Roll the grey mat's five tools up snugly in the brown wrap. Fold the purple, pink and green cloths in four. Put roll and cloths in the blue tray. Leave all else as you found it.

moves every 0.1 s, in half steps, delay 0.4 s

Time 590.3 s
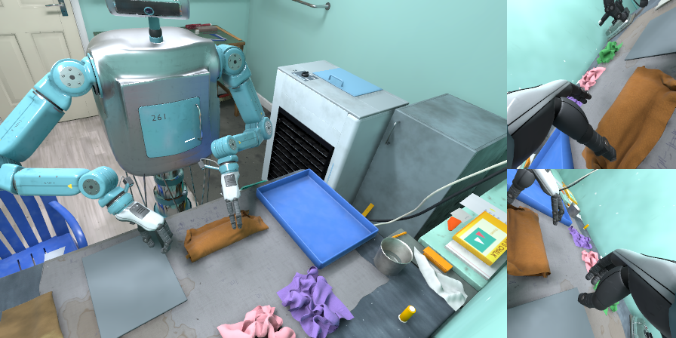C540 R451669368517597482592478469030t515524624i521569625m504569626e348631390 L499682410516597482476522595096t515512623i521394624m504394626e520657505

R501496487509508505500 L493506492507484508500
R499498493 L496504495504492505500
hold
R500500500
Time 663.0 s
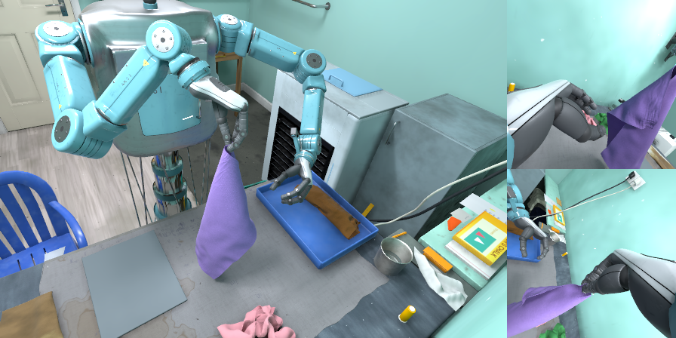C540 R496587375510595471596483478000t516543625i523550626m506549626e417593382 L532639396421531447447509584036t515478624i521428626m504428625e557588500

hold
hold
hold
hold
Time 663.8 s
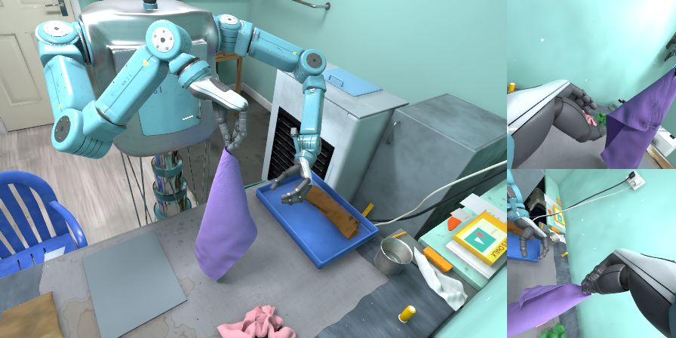C540 R496587375510595471596483478000t516543625i523550626m506549626e417593382 L532639396421531447447509584036t515478624i521428626m504428625e557588500

hold
hold
hold
hold
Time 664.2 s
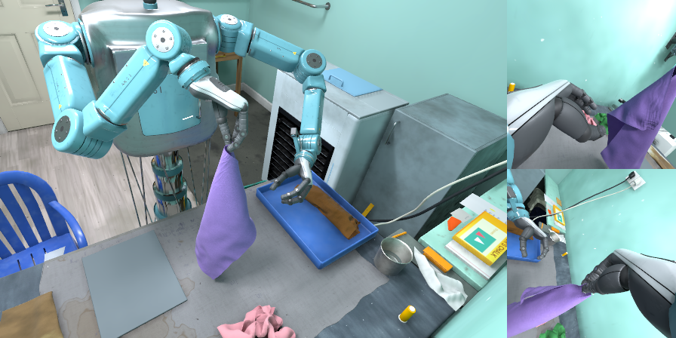C540 R496587375510595471596483478000t516543625i523550626m506549626e417593382 L532639396421531447447509584036t515478624i521428626m504428625e557588500

hold
hold
hold
R501498503500494500500 L499504502
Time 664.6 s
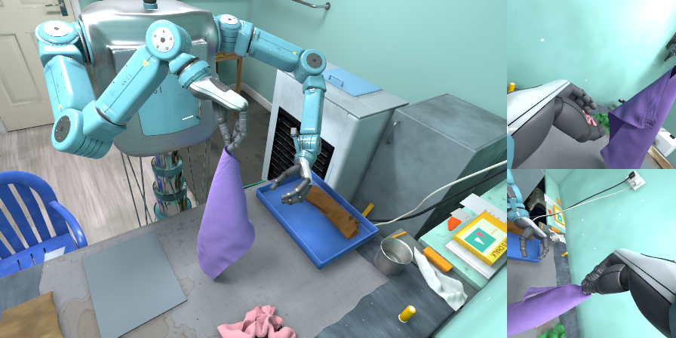C540 R496587375510595471596483478000t516543625i523550626m506549626e417593382 L532639396421531447447509584036t515478624i521428626m504428625e557588500

R501498503500488500500e490492490 L499508502501502498500
R501496503500482500500e480482482 L498514503
R499496502500478500500e475478479 L496516503501502498500
R500494504502474501500e476478482 L496518503501502498500
R500496504502472501500 L496520503501502498500
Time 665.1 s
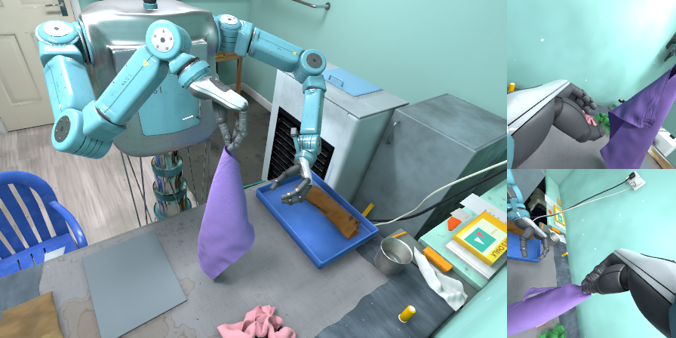C540 R496587375511595471596483479000t516543625i523550626m506549626e417593382 L532640396421531447447509584036t515478624i521428626m504428625e557588500

R500494504499472502500 L496520503501502498500
R500496504499474502500 L498522503502502497500
R500494504502474501500 L498522503502504497500
R502494505502474501500 L496520503502504497500
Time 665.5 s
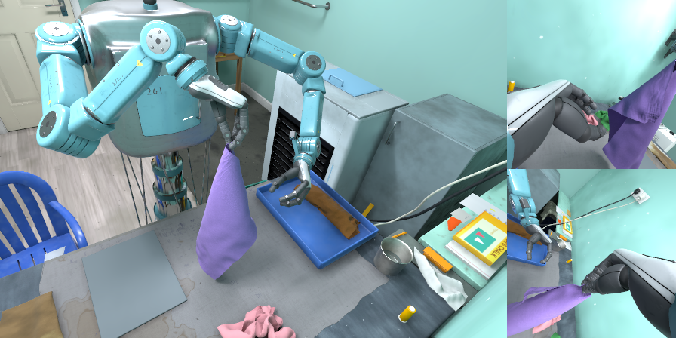C540 R497586376514595473598484494000t515543625i523550626m506549626e412589378 L531643397420532449449509585036t515478624i521428626m504428625e556589499

R502494505499472502500 L497520501502504497500
R502496505499472502500 L497522501
R500496504499474502500 L498522499502502497500
R501494503499474502500e498480495 L497522498502504497500
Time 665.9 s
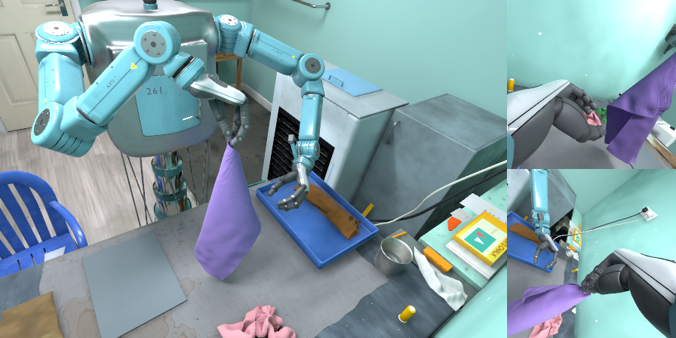C540 R497585377518596477598485514000t515543625i523549625m506549626e411588378 L531648398420534451451509586036t515478624i521428626m504428625e556591497

R501494503499472502500e493474492 L497522498502504497500
R501496503501474503500 L495524497504504497500
R502496505501474503500 L495524497505504496500
R502494505499472502500 L494522494
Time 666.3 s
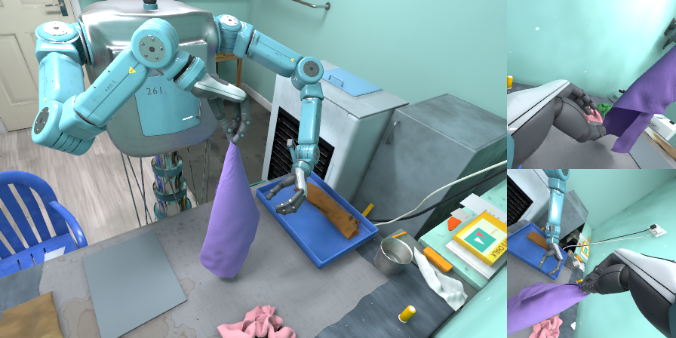C540 R497584379521596480593486533000t515544625i523549625m506549626e412587378 L530652398420537453453509588036t515478624i521428626m504428625e555592495

R502494505499472502500 L492524493502504497500
R501494503499474502500 L491524492505504496500
R503496504499474502500 L491524492505504496500
R503496504497474501500 L489524491505506496500
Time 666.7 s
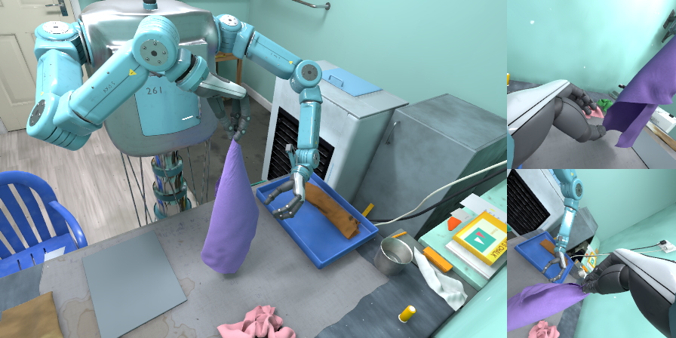C540 R497583379523596485585488551000t515544625i523549625m506549626e412583377 L529657398419540456456508589036t515478624i521428626m504428625e553594492

R503494504497474501500 L488524493505506496500
R500494504498476503500e508474502 L489522491505504496500
R500496504498480503500 L491520495502504497500
R501498503499486502500e498480499 L493514496502502497500
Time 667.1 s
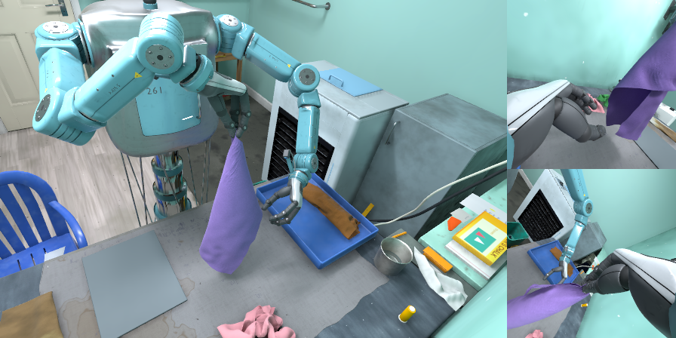C540 R498582380525596489574489567000t515544625i523549625m506549626e415580378 L527662396419543460458507591036t515478624i521428626m504428625e551596488

R502500501500492500500
hold
hold
L500500500
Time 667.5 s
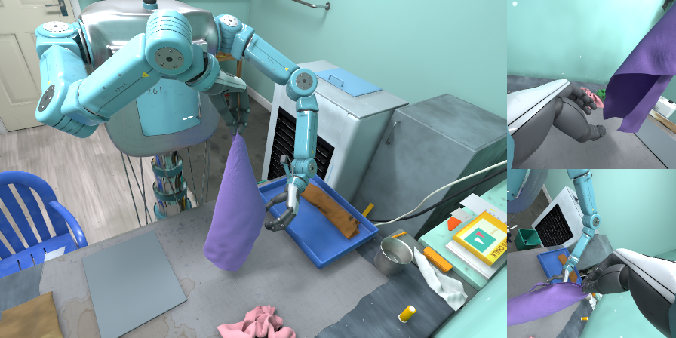C540 R498581381525596491561491578000t515544625i523549625m506549626e418575379 L525667395419546464462506592036t515478624i521428626m504428625e549598484

hold
hold
hold
hold
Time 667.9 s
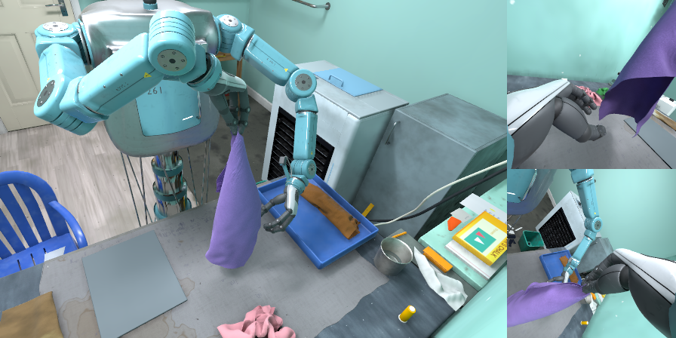C540 R498581382525596492558491581000t515544625i523549625m506549626e418574378 L524668395419547464462505592036t515478624i521428626m504428625e549598483

hold
hold
hold
hold
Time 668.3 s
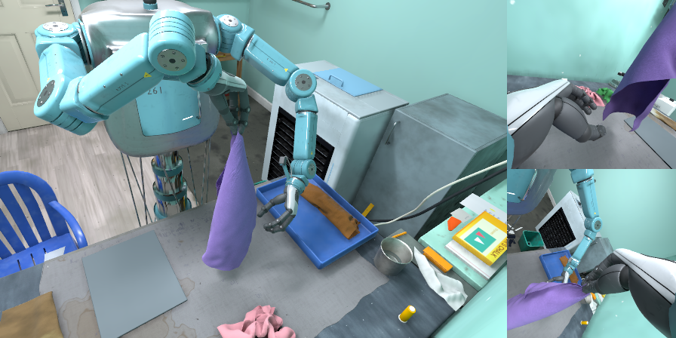C540 R498581382525596492559491581000t515544625i523549625m506549626e418574378 L525668395419547464462506592036t515478624i521428626m504428625e549598483

hold
hold
hold
hold
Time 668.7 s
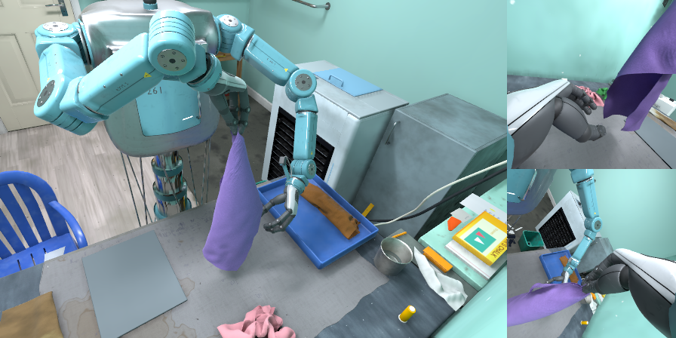C540 R498581382525596492559491581000t515544625i523549625m506549626e418574378 L524668395419547464462505592036t515478624i521428626m504428625e549598483

hold
hold
hold
hold
